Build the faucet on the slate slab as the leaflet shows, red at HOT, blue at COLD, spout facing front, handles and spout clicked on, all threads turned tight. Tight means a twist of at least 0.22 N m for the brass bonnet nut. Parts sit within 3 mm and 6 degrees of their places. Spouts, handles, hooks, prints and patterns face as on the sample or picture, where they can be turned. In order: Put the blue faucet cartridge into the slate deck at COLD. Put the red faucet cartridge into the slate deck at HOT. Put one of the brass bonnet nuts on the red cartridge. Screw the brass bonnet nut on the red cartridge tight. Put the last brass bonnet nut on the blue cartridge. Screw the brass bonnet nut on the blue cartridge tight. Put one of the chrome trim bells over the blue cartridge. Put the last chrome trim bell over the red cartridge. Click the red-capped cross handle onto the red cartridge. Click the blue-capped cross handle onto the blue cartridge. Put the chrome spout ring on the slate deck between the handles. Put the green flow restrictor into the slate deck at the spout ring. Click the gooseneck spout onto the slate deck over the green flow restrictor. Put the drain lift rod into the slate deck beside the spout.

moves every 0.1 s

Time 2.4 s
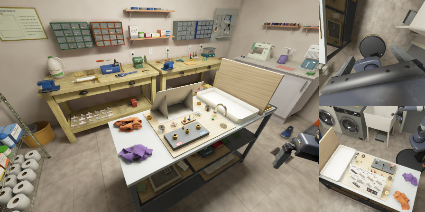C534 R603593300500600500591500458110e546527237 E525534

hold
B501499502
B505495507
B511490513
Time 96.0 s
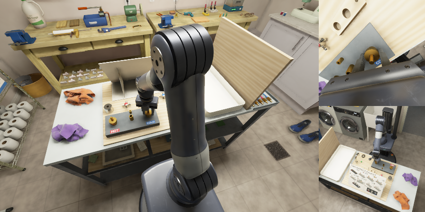C551 R481650357500600501597501476041e508530306 E483552

R500499500500556501500
R500499500500556501500
R500499500499555500500
R500499500500554501500
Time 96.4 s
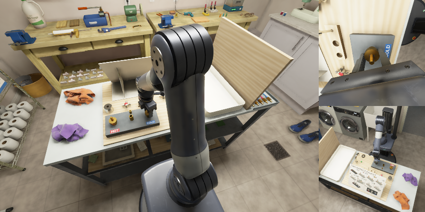C551 R481650357500600501557501418041e508530306 E483552

R500499500500546501500
R500499500500536500500
R500499500500526500500
R500499500500518500500
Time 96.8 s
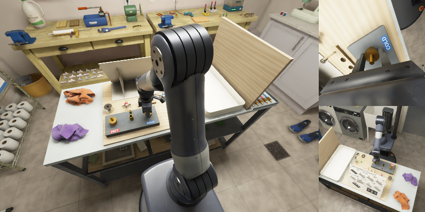C551 R481651357500600501502501400041e508530306 E483552

R500499500500515501500
R500499500500514501500
R500499500500511500500
R500499500500507500500
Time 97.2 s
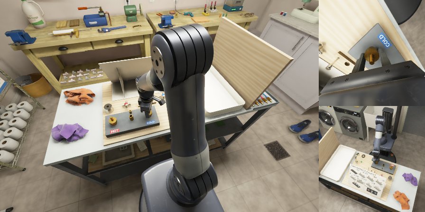C551 R481651357500600501484501401041e508530306 E483552

R500499500500505500500
R501500500500498500500
hold
hold
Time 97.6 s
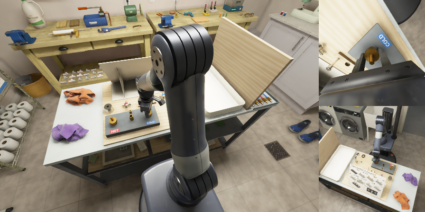C551 R481651357500600501484501401041e508530306 E483552

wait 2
R500500500500503500500
R500500500500506500500
R500500500500506500500
hold
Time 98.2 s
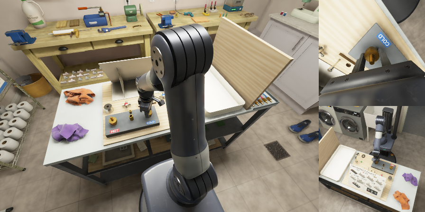C551 R481651357500600501479501402041e508530306 E483552

hold
R501500500500501500514
hold
hold
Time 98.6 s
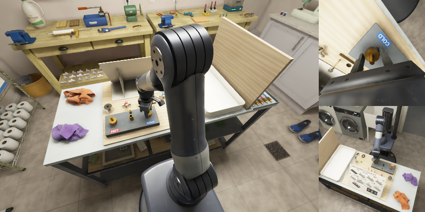C551 R481651357500600501478501402051e508530306 E483552

hold
R500498499
R500489499
R502479501500499500514
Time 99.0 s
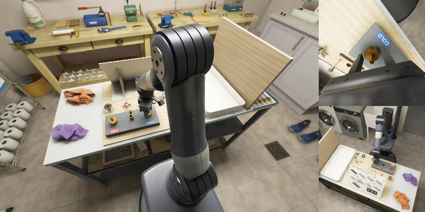C551 R481650357500600501478500403055e508529305 E483552

R507468506500497500500
R514464514500495500500
R526474528500489500500
R537490540500484500500
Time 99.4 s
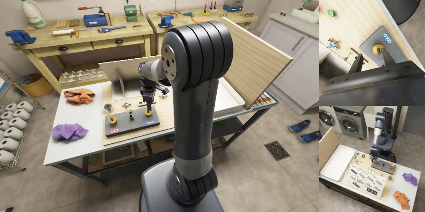C551 R487636364500600501487501401055e513527301 E483552

R542499546499482500500
R542500547500482500500
R542500547500482500500
R542500546500482500500
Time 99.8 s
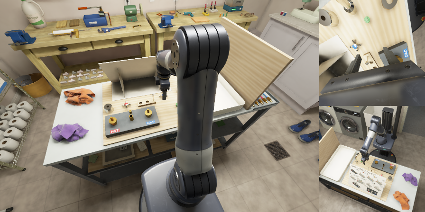C551 R503636382499600500510500401069e518532314 E483552

R542500546501481500500
R542500546501481499500
R542500546500482499500
R540504544500483500500
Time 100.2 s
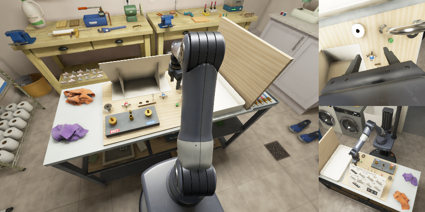C551 R523636405500600499541500409069e525542328 E483552

R532517534501486500500
R522530524501490500500
R511530512
R503523503
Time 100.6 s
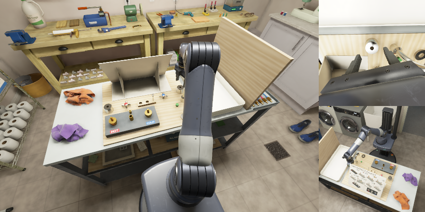C551 R533646416499600499554500416069e530553339 E483552

R500511499501500499500
hold
hold
hold
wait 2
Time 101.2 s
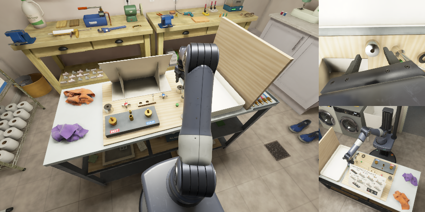C551 R533649416500600500554500416069e529553340 E483552

hold
R500499498
hold
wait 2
R501507499
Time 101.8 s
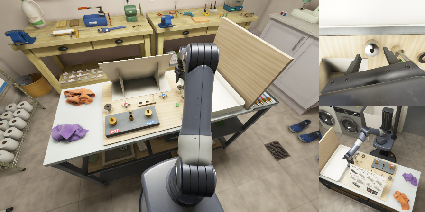C551 R533649416500600500554500416069e529553340 E483552

R501515499
R501520498
R501519499
R501515499
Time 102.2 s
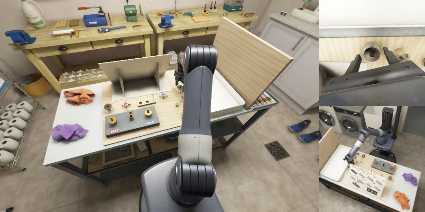C551 R533657416500600500554500416069e530556342 E483552

R500510499500500501479
R500505499
R500501499500500500500
hold
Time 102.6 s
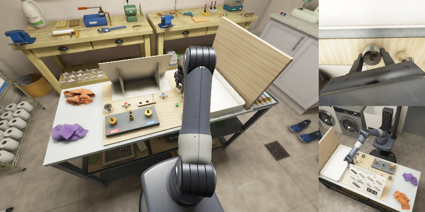C551 R533660416500600500554500416051e530558343 E483552

hold
hold
R500498499500500500495
R500490498
R498480496500499500500
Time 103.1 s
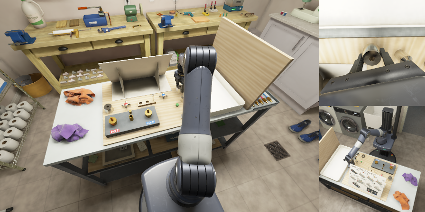C551 R533657415500600500554500416051e530557343 E483552

R494466492500497500500
R489456487500495500500
R483453480500493500500
R476457472500490500500
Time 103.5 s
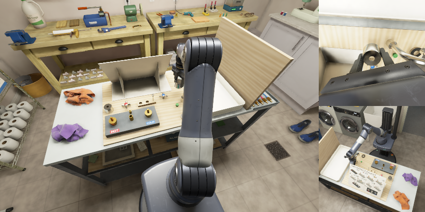C551 R529642410500600500560500420051e527547334 E483552

R469468464500487500500
R464480459500484500500
R461490456499483500500
R460496455499483500500
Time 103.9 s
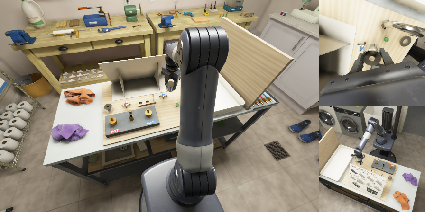C551 R514632394500600500576500435051e521535319 E483552

R460499455500483501500
R461499455500483501500
R461499455500483500500
R461500455500483500500
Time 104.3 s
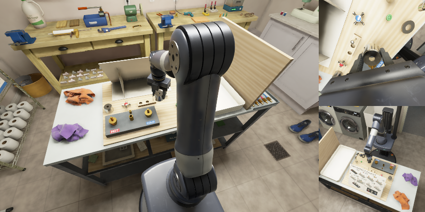C551 R494632372501600501591500459051e516528305 E483552

R464501458499484501500
R468502464499486501500
R477503474499490500500
R485504483500494500500
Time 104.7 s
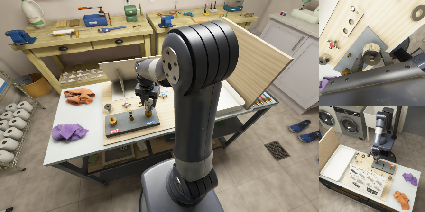C551 R483633359500600500597500476051e513525297 E483552

R494503492500497501500
R499501497
hold
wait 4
R501500501
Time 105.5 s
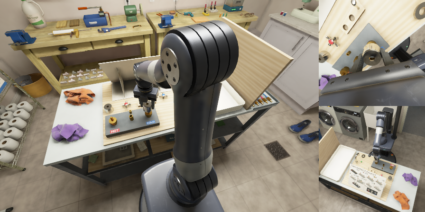C551 R481634357500600500598500478051e513525296 E483552

hold
hold
hold
R501503500
R500508500
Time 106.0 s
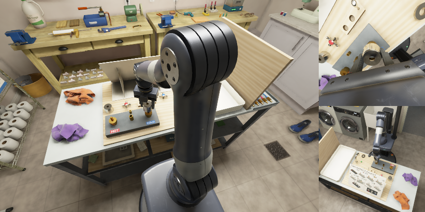C551 R481634357500600500598500478051e512525297 E483552

R500512500501500500500
R500514499
R501515499
R501517500
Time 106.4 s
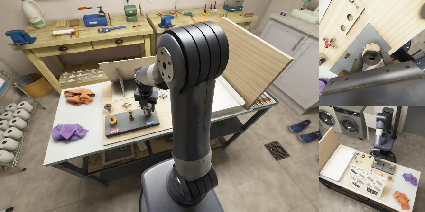C551 R481640357500600501598500478051e511527300 E483552

R501518500
R501518500
R501516499
R501513499
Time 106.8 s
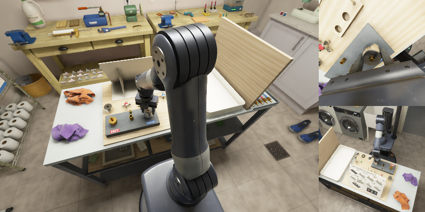C551 R481648357500600501598500478051e508529305 E483552

R501510499
R500507500
hold
hold
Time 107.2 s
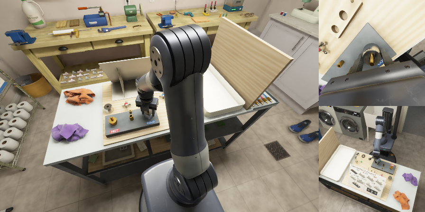C551 R481652357500600501598500478051e507530307 E483552

hold
R501500500500500500515
hold
hold
R501500499
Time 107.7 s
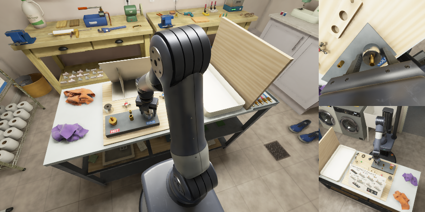C551 R481652357500600501598500478065e507530307 E483552

R501495499
R501485499
R499474500500503498500
R497463499499509493500
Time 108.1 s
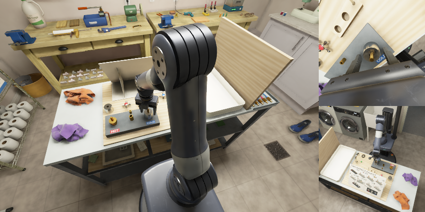C551 R481646357501600501597499477066e509528303 E483552

R484465502499510491503
R463478508500505493500
R447492513500501495500
R442501515500497496500
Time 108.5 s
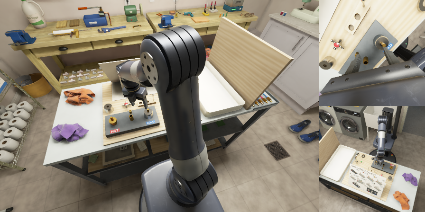C551 R467636360512599500594489468069e502530304 E483552

R442505516500495498500
R443508516501495500500
R445510515501495502500
R446513513500495503500
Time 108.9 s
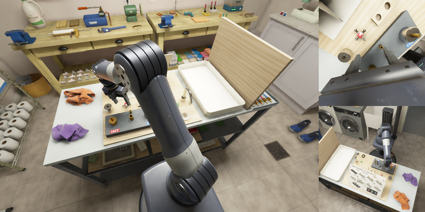C551 R445638366514599501596487474069e486541312 E483552

R449516512499497505500
R452519511499498507500
R462518508500499508500
R474514505500500508500
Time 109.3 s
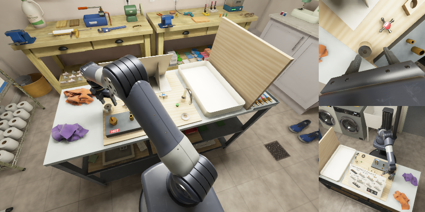C551 R421647371506600500597495478069e475553318 E483552

R486509503500500506500
hold
R500500499
R501499499500500501500
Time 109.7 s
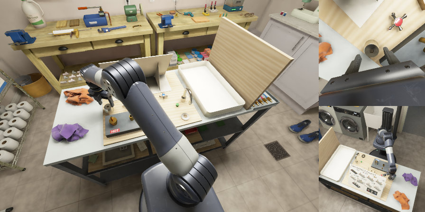C551 R417649372501600500598499478069e474555319 E483552

hold
hold
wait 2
R502498499
hold
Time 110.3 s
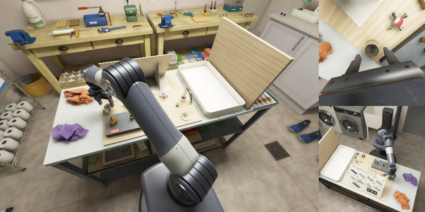C551 R417649372500600500598500478069e474555319 E483552

hold
hold
R502506500
R502514501
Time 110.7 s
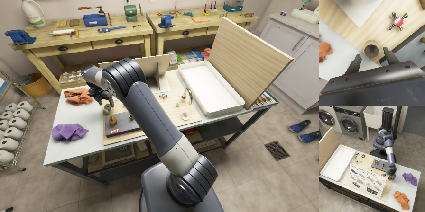C551 R417650372500600500598500478069e474556319 E483552

R501519501
R501519500
R501515499
R501510499
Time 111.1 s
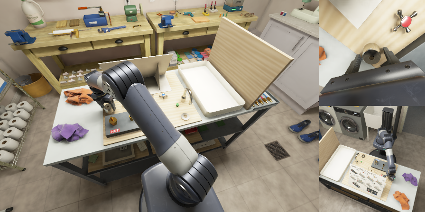C551 R417659372500600500598500478069e472559321 E483552

R501504499
R502501499
hold
R501499500500500500479
